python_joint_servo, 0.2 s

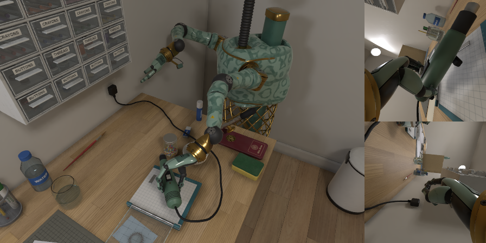R joints 110 20 87 100 -137 -59 24, 513 23 911, 76 -19 -63, 42 87 24, 0, tips 28 66 79, 24 92 102, 4 34 53. L joints 113 22 -60 59 -57 41 61, 515 546 826, 34 46 -82, -92 0 -39, 38, tips 12 -9 105, 19 -60 105, 5 -61 105. Torso joints 489. Camera 577 951 1421, -19 -74 -64, -97 24 0
right.servo_j([1.915, 0.346, 1.518, 1.747, -2.387, -1.026, 0.422])
right.gripper.move(0.000)
right.move_thumb(0.028, 0.066, 0.079)
right.move_index(0.024, 0.092, 0.102)
right.move_middle(0.004, 0.034, 0.053)
left.servo_j([1.968, 0.383, -1.039, 1.024, -0.987, 0.716, 1.066])
left.gripper.move(0.038)
left.move_thumb(0.012, -0.009, 0.105)
left.move_index(0.019, -0.060, 0.105)
left.move_middle(0.005, -0.061, 0.105)
torso.move(0.489)

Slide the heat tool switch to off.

right.servo_j([1.915, 0.346, 1.518, 1.748, -2.388, -1.027, 0.423])
right.move_thumb(0.027, 0.066, 0.080)
right.move_index(0.024, 0.091, 0.102)
right.move_middle(0.004, 0.034, 0.054)
left.servo_j([1.945, 0.391, -1.020, 1.019, -0.952, 0.713, 1.031])
left.gripper.move(0.023)
left.move_thumb(0.014, -0.044, 0.096)
left.move_index(0.017, -0.039, 0.098)
left.move_middle(0.004, -0.049, 0.101)
